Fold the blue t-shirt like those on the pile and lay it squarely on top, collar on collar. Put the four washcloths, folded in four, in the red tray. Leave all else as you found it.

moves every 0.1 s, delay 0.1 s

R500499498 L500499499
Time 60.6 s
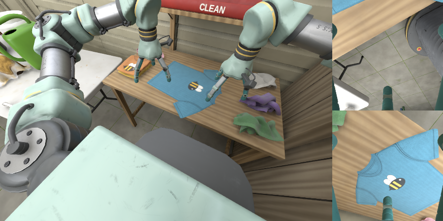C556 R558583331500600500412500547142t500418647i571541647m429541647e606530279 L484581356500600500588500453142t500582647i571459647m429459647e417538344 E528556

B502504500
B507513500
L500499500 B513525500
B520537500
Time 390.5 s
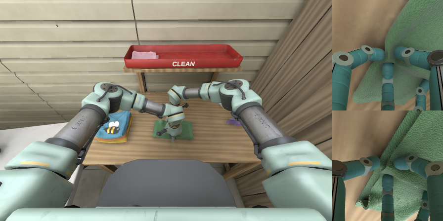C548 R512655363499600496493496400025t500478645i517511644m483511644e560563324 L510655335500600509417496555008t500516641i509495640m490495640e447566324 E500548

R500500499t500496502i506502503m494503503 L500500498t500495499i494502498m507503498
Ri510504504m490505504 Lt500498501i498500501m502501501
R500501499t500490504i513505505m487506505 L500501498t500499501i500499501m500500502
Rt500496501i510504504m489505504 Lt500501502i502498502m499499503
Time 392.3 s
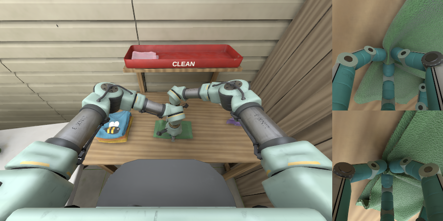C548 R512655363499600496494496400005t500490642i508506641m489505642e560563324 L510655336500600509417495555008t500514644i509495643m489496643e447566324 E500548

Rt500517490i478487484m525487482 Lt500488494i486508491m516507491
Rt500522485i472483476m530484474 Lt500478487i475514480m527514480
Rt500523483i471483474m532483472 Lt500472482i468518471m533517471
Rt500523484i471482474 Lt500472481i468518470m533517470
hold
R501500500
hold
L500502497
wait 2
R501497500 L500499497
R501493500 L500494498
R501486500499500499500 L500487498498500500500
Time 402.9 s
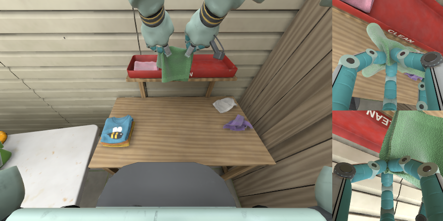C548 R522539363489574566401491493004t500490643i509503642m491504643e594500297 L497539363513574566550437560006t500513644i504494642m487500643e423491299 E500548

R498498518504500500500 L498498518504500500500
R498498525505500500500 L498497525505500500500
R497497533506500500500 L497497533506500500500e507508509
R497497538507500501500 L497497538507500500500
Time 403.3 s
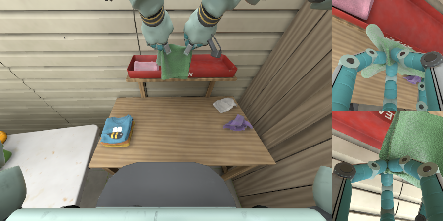C548 R522539369489571569401492493004t500490643i509503642m491504643e593501299 L496539369513571569550435558005t500513644i504494642m487500643e423493301 E500548

R498498540508500501500 L497498541508500501500
R499498541509500500500 L498498542508500500500
R499499541509500500500e487513515 L498498542508500500500
R499499542508500500500 L498498542508500500500
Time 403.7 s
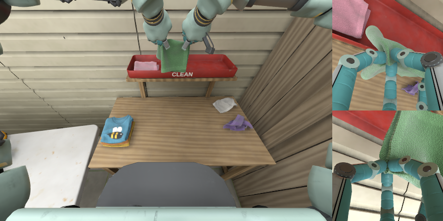C548 R521538382488566575401492492004t500490643i509503642m491504643e590505303 L496538383513566574550431552005t500513644i504494642m487500643e426496304 E500548

R499499542507500500500 L499499542508500500500
R499500543507500500500 L499500543507500500500
R500502543507500500500 L499502543507500500500
R500504544507500500500 L499504543507500500500
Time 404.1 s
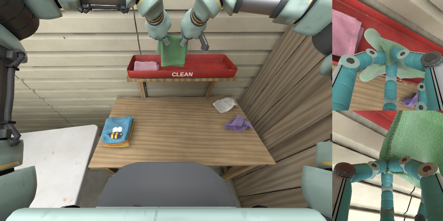C548 R521538397488560579401492491004t500490643i509503642m491504643e586509308 L496538397513560579550427547005t500513644i504494642m487500643e430501308 E500548

R501505543506500500500 L499506543506500500500
R500507543506501500500 L500507543506500500500
R500508542506501500500 L500508542506500500500
R500510541506500500500 L500510541506500500500
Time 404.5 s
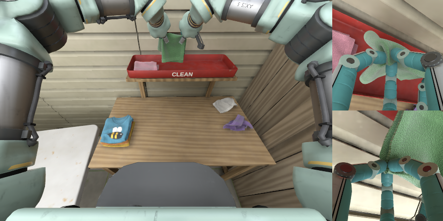C548 R521540411489555583401493491004t500490643i509504642m491504643e580515313 L496540412513555582550425543005t500513644i504494642m487500643e435508314 E500548

R500512538506500500500 L499511539506500500500
R500514536506500500500e474524514 L500514536506500500500
R500517531505500500500 L500517531506500500500
R501519526505500500500 L499519525505500500500
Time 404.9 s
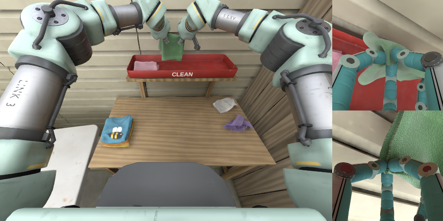C548 R521545425488550586401494490003t500490643i509504642m491504643e573522317 L496544425513550585550422538005t500513644i504495642m487500643e443517318 E500548

R500518519 L499518518504500500500
R500515513503501500500 L499514512503500500500
L499509506
R500503501
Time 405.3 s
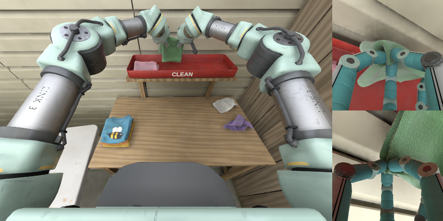C548 R522551432489547588401494490003t500490643i509504642m491504643e568528320 L496550432513547587550421535005t500513644i504495642m487500643e448525321 E500548

R500500498501500500500
hold
hold
hold
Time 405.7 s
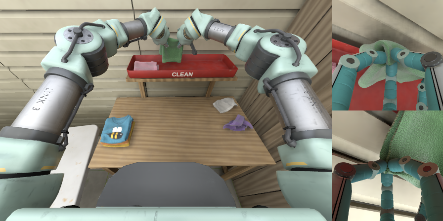C548 R522551432489546588401494490003t500490642i509504642m491504643e567529321 L496551433513547588550421535005t500513644i504495642m487500643e449526321 E500548

hold
hold
L499499496
hold
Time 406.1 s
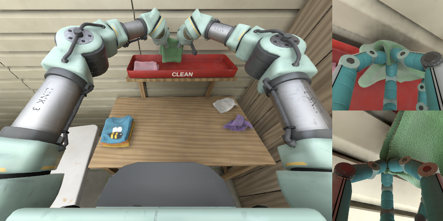C548 R522551432489546588401494490003t500490642i509504642m491504643e567530321 L496551433513547588550421535005t500513644i504495642m487500643e449527321 E500548

hold
hold
hold
hold
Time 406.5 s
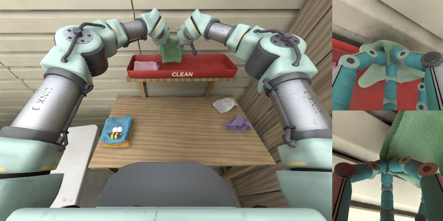C548 R522551432489546588401494490003t500490643i509504642m491504643e567530321 L496551432513547588550421535005t500513644i504495642m487500643e449526321 E500548

R500501498 L499501497
R500503498 L499503496
R500507497 L499507496
R500510496500500500500 L499510496
R499512495 L499513495
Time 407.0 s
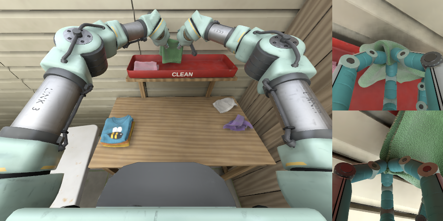C548 R522553432489546588401494490003t500490642i509504642m491504643e567530321 L496553432513546588550421535005t500513644i504495642m487500643e448527321 E500548

R500513495499500500500 L499514494
R500513493498500500500 L499513492499500500500
R500512490497500500500 L499512489497500500500
R499511486496500500500 L499510486496500500500
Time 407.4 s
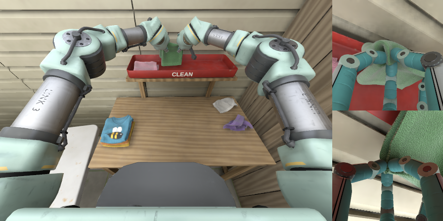C548 R522557431488547587401494490003t500490642i509504642m491504643e569532321 L496557431513547587550421535005t500513644i504495642m487500643e446528322 E500548

R499509484495500500500 L499509483495499500500
R500508482495500500500 L499508482495500500500
R500508482494500500500 L499508481494500500500
R500508482493500500500 L499509482493500500500
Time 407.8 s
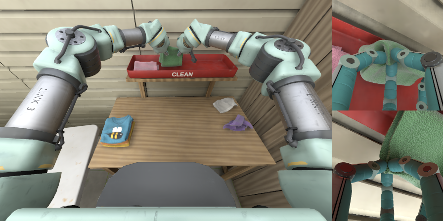C548 R522561427488552585401493491004t500490642i509504642m491504643e572532320 L496561427513552585550423539005t500513644i504495642m487500643e443527321 E500548

R499508483492500500500 L499508483492500500500
R499507484491500500500 L499508483491500500500
R500507484490500500500 L499507483490500500500
R500507483490500500500 L499507483490500500500
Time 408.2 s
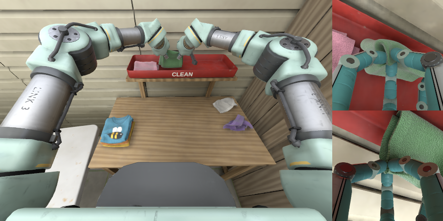C548 R522564422488559580401493491004t500490643i509504642m491504643e574531320 L496564422513559580550427546005t500513644i504494642m487500643e441526321 E500548

R500507483490500500500 L499507483490500500500
R500507483490500500500 L500507483490500500500
R499507484489500500500 L500507483489500500500
R499508484489500500500 L499508484489500500500
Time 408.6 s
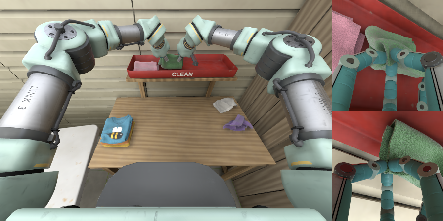C548 R522567417488568573401491492003t500491642i509504642m491504643e574529319 L496567417513568573550432554005t500513644i504494642m487500643e440524321 E500548

R499508484488500500500 L499508484488500500500
R500508484488500500500 L499508485488500500500
R500507485488500500500 L500508484488500501500
R500507486489500500500 L500508485489500501500
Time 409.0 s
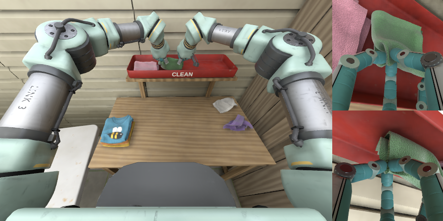C548 R522571412488577563401490493003t500491642i509504642m491504643e573528319 L496571412513576563550440563005t500512644i504494642m487499643e441524321 E500548

R500506487490500500500 L499507487490500500500
R499505489492500500500 L499505489492500500500
R499504492494500500500 L499504491494500500500
R499502494 L499502494496500500500
